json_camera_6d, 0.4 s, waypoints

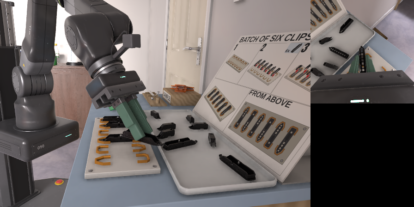R -26 52 422, 50 86 -10, -50 19 -84, 18. Camera 214, 4 -97 -24
{"arm": {"position": [-0.026, 0.052, 0.422], "rotation": [0.707, -0.473, -0.525, -0.500, 0.190, -0.845], "gripper": 0.018}}

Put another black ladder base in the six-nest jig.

{"arm": {"position": [-0.058, 0.053, 0.433], "rotation": [0.812, -0.561, -0.163, -0.023, 0.249, -0.968], "gripper": 0.000}}
